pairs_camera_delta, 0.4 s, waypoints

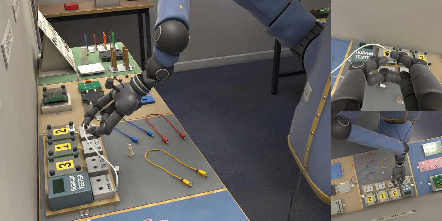R -211 51 1190, -74 63 25, -24 -58 77, 0, tips 0 -8 171, 15 17 179, -15 -25 119. Base. Camera 720, -4 -90 -42

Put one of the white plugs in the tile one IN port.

position x=-29 y=-7 z=+92 rotation rx=-21.9 ry=+9.7 rz=+7.6 grip=+1 thumb thumb_x=+0 thumb_y=+8 thumb_z=-4 index index_x=+0 index_y=-20 index_z=-8 middle middle_x=+0 middle_y=+0 middle_z=-1 | base forward=+0 left=+0 turn_left=+0.0
